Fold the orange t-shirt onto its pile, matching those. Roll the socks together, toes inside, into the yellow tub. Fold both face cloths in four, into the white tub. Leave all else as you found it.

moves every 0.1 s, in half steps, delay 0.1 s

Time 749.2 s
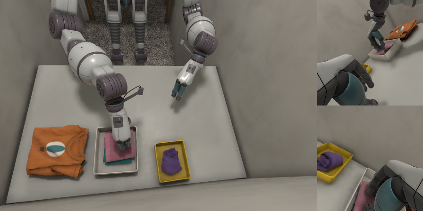C565 R488684294511599496509495400024t521536653i530580655m506580654e409654412 L543680352490597476540526588030t522467653i530417654m506417654e573674491

R500526500
R500522500
R500518500
R500512500
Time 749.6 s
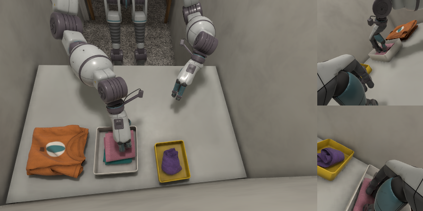C565 R488690294511599496509495401024t521536653i530580655m506580654e409655413 L543680352490597476540526588030t522467653i530417654m506417654e573674491

R500506500
hold
hold
R500504500
R500508500
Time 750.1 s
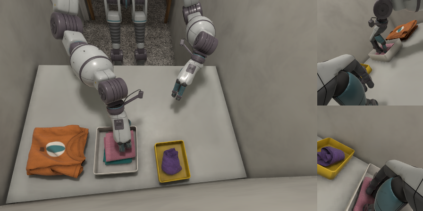C565 R488691294511599496508495401024t521536653i530580655m506580654e409656413 L543680352490597476540526588030t522467653i530417654m506417654e573674491

R500512500
R500510500t500500501
R500506500
R500504500
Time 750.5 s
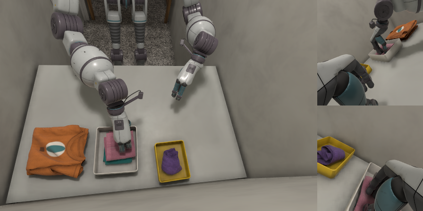C565 R488693294511599495508495401023t521536653i530580655m506580654e410656414 L543680352490597476540526588030t522467653i530417654m506417654e573674491

Ri500501500
Rm499501501
hold
R500504500t500499500
R500506500
hold
Rm500501500
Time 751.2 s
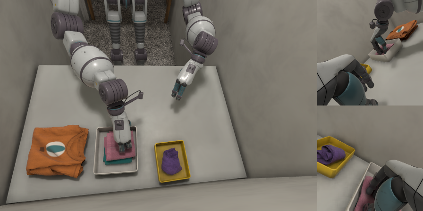C565 R488693294511599495509494401023t521536653i530580655m505580655e410656414 L543680352490597476540526588030t522467653i530417654m506417654e573674491

hold
Rt500498500
Rm500502501
hold
R498506500
hold
Rm501502501
R500506500t501498500
hold
Ri501501500
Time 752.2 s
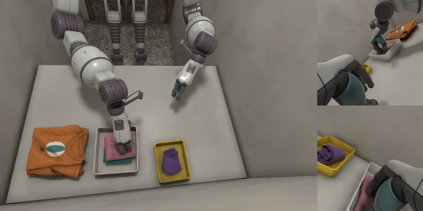C565 R488694294511599495509494401024t521536653i530580655m506580654e410656414 L543680352490597476540526588030t522467653i530417654m506417654e573674491

Rm499502501
hold
Rt499500500i500499500m499500500
Rt500504499i499497499m500498499
Rt500505499i499496499
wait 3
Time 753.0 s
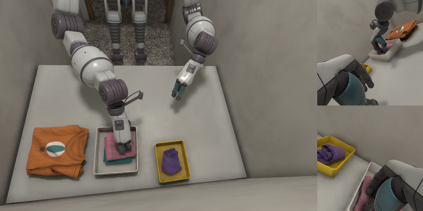C565 R488694294511599495509494401019t522539652i530577654m506579653e410656414 L543680352490597476540526588030t522467653i530417654m506417654e573674491

Ri500499500
Rt500501500
hold
hold
Rt500500501i500501500
Rt500499500
Rt500499500
Rm500499501
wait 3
Ri500501501
Rt500499501
hold
hold
Ri501500500
Rm500499500
hold
hold
Ri499500500
hold
hold
R500498500
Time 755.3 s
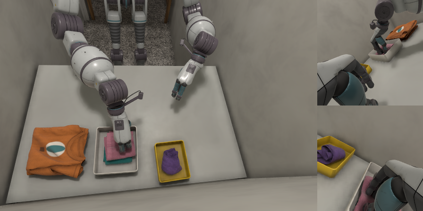C565 R488694294511599495509494401020t522537653i529577654m506579654e410656414 L543680352490597476540526588030t522467653i530417654m506417654e573674491

R500490500
R498482500
R498478500m500499500
R498472498t500501500
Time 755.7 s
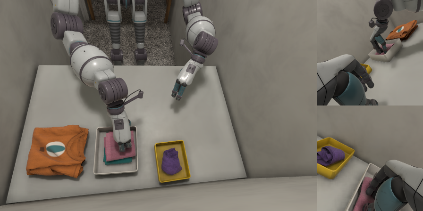C565 R488692294511599495509494401021t522537653i529578654m506579654e410656414 L543680352490597476540526588030t522467653i530417654m506417654e573674491

R498468500e492488489
R498464500e490488486
R496462499t500498500i500503500m500503500e494490489
R496464501499500504500
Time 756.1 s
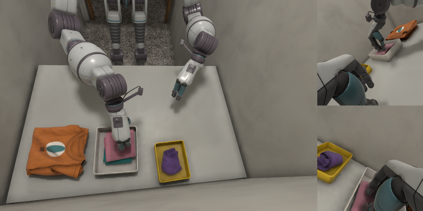C565 R487685294511599495508494401019t522538653i529578654m506578654e408654412 L543679352490597476540526588030t522467653i530417654m506417654e573674491

R492460501497500508500m500502500
R485462504495500509500
R478468509494502511500
R474470512494502511500
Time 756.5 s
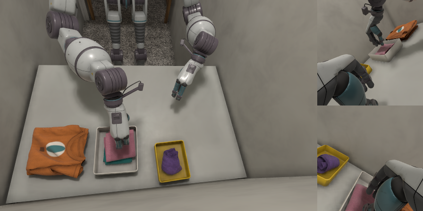C565 R485676294506600492509492401024t521536653i529580654m506580654e407653410 L543680352490597476540526588030t522467653i530417654m506417654e573674491

R472472512495500509500
R470476512495500509500
R470480510495500507500
R472484510497502508500
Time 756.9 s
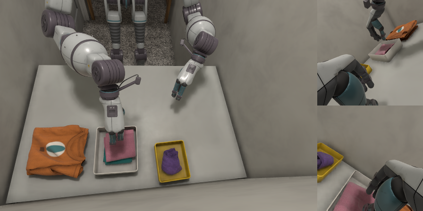C565 R478671297499599488509488401024t521536653i529580654m506580654e402652411 L543680352490597476540526588030t522467653i530417654m506417654e573674491

R474488508499502506500
R479490507497500506500
R483492506
R491496505500500502500
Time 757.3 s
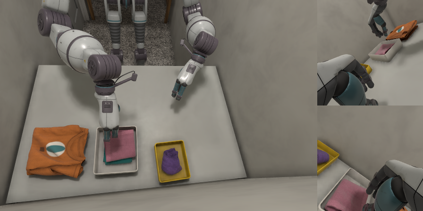C565 R474668298495599486508487401024t521536653i529580654m506580654e398653412 L543680352490597476540526588030t522467653i530417654m506417654e573674491

R496498501
hold
hold
R501500506t500497500i500503500m500503500 L498498500t500504500i500497500m500497500
R500498512498500500500t500493500i500507500m500507500 L498496500t500507500i500493500m500493500
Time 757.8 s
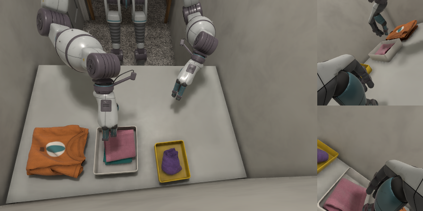C565 R472668299494599486508486401024t521536653i529580654m506580654e397652412 L543680352490597476540526588030t522467653i530417654m506417654e573674491

R499498518496500499500t500490500i500509500m500510500 L498494502500498502500t500510500i500490500m500491500
R499496520t500489500i500510500m500510500 L498494502t500511500i500490500m500490500
R500496524498500500500t500489500i500510500m500510500 L496492501500498500500t500511500i500490500m500489500
R500494526496500499500t500489500i500511500m500511500e484506512 L496490499498496500500t500511500i500490500m500489500
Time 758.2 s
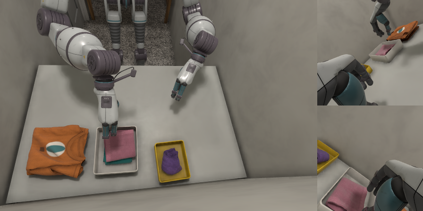C565 R472667301495599484508485402041t521527654i529589654m506589654e395654414 L543679352489596476539526588046t522475653i530408654m506409654e572674491

R499496530496502499500t500489500i500511500m500511500 L496490501t500511500i500489500m500489500
R499496534496502499500t500489500i500511500m500511500 L496488501498496500500t500511500i500489500m500490500
R500494538496500499500t500489500i500510500m500510500 L498484502498496500500t500511500i500489500m500490500
R500492540496500499500t500489500i500510500m500510500 L496486501t500511500i500489500m500489500
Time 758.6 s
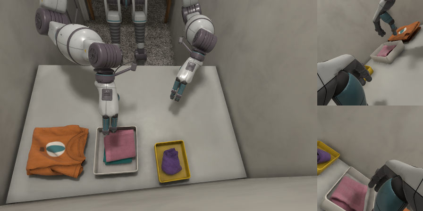C565 R472666308495598481507482402072t521512654i530605654m506605654e392656417 L542676352490596475537527589078t521491653i530393655m506393655e571675491

R499492544496500497500t500489500i500511500m500511500 L496486501500496502500t500511500i500490500m500489500e486506498
R499492546494502497500t500489500i500511500m500511500 L494484499498494502500t500511500i500490500m500489500
R497492546494502499500t500490500i500506501m500511500 L494484501498494500500t500510499m500490500
R499492546494500499500t500490498i500510499m500510500 L494484501498496500500t500508498i500496500m500491500
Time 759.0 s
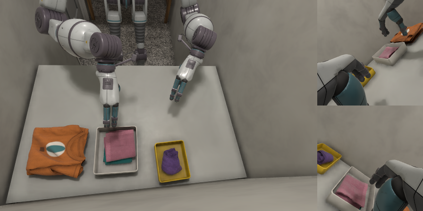C565 R472664317496597478507478403101t521497654i530619655m506619655e389660423 L541673353490596473534529590107t521506654i530378655m506379655e569676491

R501492545496500499500t500493498i500508499m500508500 L496482501498496500500i500495499
R500494542496500499500e485510522 L496484501498496500500i500495499
R500494538496502499500e485508518 L496486501500496500500
R499494536496502499500 L496488499500496500500
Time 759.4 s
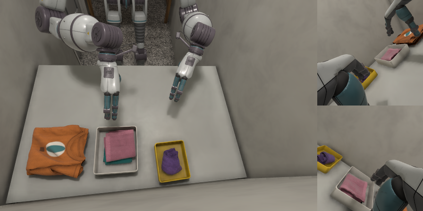C565 R472662326497596474506474404119t521487652i530629654m506630655e386662428 L540670353491595472531530590119t521513652i530371654m505370655e568676490

R499494532496500499500 L496490499498496500500
R500494528 L496490501
R500496524498500500500 L498492502500498502500
R501496520498502500500 L498492500500498502500
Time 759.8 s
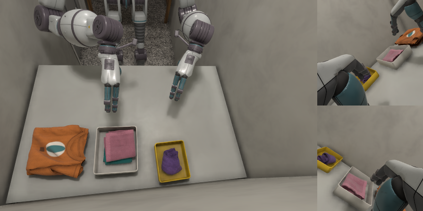C565 R472661332497596471506471404119t521487652i530628654m506630655e383664432 L539668353491595471529530591119t521514652i530370653m505370655e566677490

R501498518498502500500 L498494500500498500500
R500498516498500500500 L498496500500498500500
L498496500
hold
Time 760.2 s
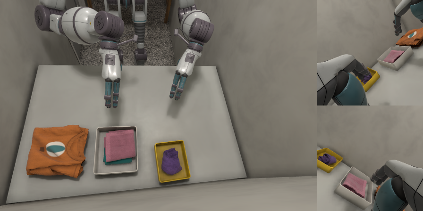C565 R472660336498595469505469405119t521487652i530628654m506630655e383665435 L539666353491595471527531591119t521514652i530370653m505370655e566677489

R500500500
hold
hold
hold
